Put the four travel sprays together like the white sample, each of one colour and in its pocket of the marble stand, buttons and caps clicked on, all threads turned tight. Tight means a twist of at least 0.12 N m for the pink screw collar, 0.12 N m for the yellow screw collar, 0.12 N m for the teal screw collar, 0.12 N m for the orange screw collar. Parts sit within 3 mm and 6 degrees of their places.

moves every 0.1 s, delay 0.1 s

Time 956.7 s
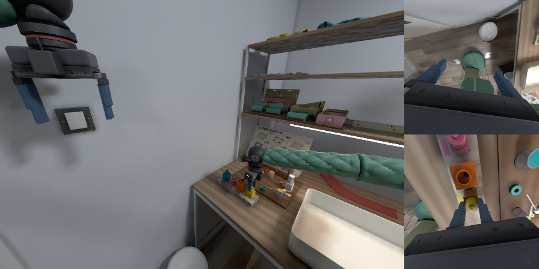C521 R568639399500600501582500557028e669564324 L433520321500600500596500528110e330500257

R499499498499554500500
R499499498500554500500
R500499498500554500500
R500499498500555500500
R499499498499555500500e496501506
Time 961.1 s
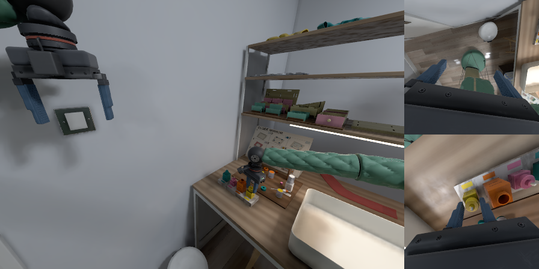C521 R568640399500600500443500582036e668564324 L433520321500600500596500528110e330500257

R499499499500446500500
R499499499501446500500e497499505
R499498499501445500500
R500497499500445500500
R500499498500447500500e497500505
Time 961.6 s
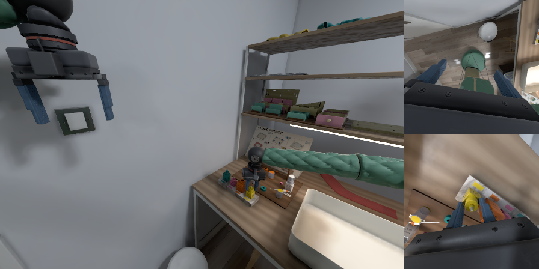C521 R568640399500600500400500496036e668564324 L433520321500600500596500528110e330500257

R499498499500453500500
R499498499500473500500
R500498499500490500500
hold
hold
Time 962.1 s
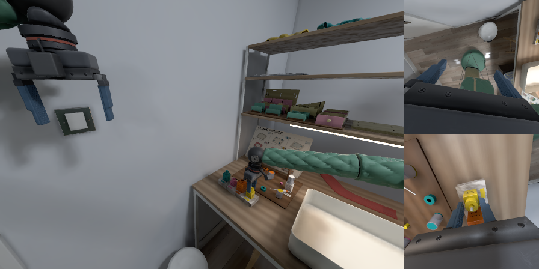C521 R568640399500600500422500437036e668564324 L433521321500600500596500528110e330500257

R499499499500500500486
hold
hold
hold
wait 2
R499498498500507500493
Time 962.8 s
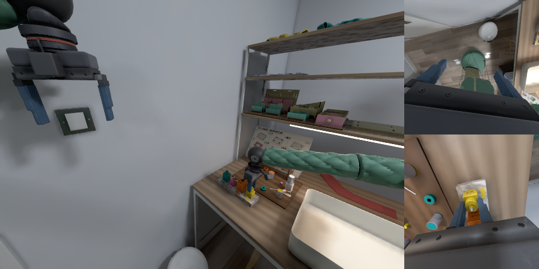C521 R568640399500600500422500437027e668564324 L433521321500600500596500528110e330500257

R499498498500527500504
R500498499500545500500e497500505
R500498499500554500500
R499498499500554500500
R499499499500554500500e497501505
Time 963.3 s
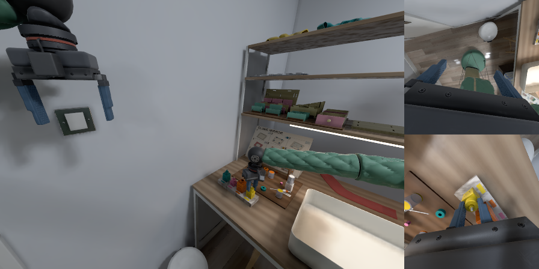C521 R568640399500600500401500487027e668564324 L433521321500600500596500528110e330500257

R499498499500554500500
R499498499500555500500
R499499499500554500500e497501505
R500498499500555500500
R500498499500554500500
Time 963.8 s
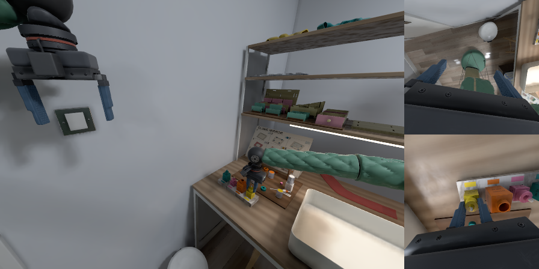C521 R568640399500600500436500577027e668564324 L433520321500600500596500528110e330500257

R500499498500555500500e497500505
R499499498500554499500
R499498499500554499500
R500498499500554500500
R500498499500554500500e497500505
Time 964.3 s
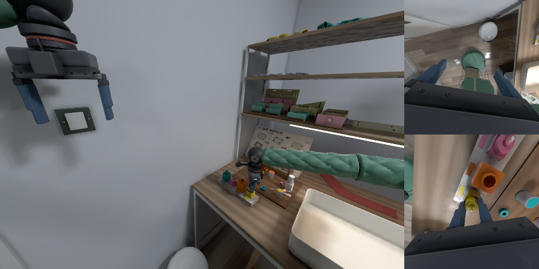C521 R568640399500600500530500595027e668564324 L433520321500600500596500528110e330500257

R500499498500554500500
R499498499500554500500
R499498499500555500500e497501505
R500498499500554500500
R500499498500554500500
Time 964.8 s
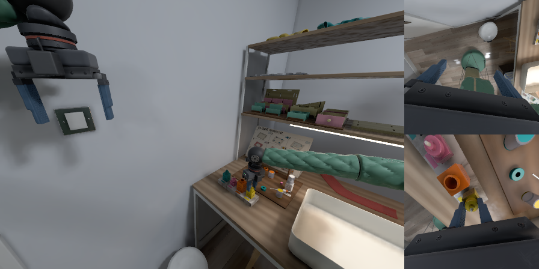C521 R568640399500600500596500526027e668564324 L433520321500600500596500528110e330500257

R499499498500554500500e497500505
R499499498500554500500
R499498499500554500500
R499498499500555500500e497501505
R499498499500554500500
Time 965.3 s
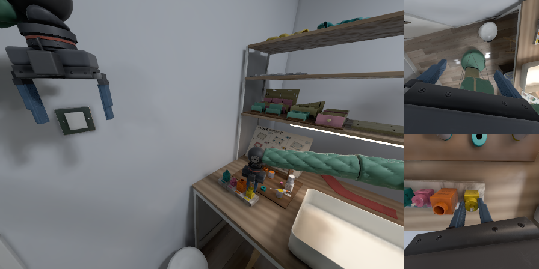C521 R568640399500600500574500433027e668565324 L433520321500600500596500528110e330500257

R499498499500554501500
R500499499500554501500e497501504
R500499498500549500500
R499498499500527500500
R499498498500509500500
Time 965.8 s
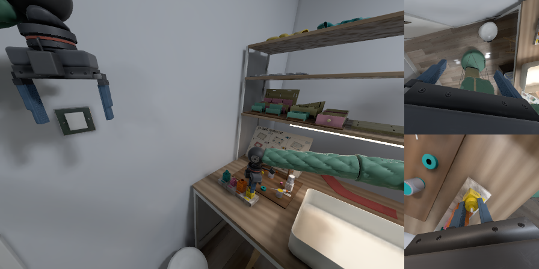C521 R568641399500600500487500401027e668565324 L433520321500600500596500528110e330500257

R499498499
hold
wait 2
R499498499500500500510
R499498499500500500508
hold
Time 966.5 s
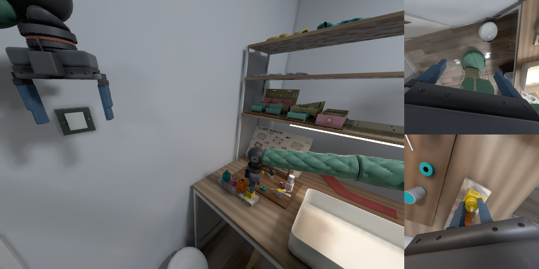C521 R568641399500600500479500402027e668565324 L433520321500600500596500528110e330500257

hold
R500498499500488500500
R500498499500467500500
R500498498500452500500e498498504
R500498498500446500500
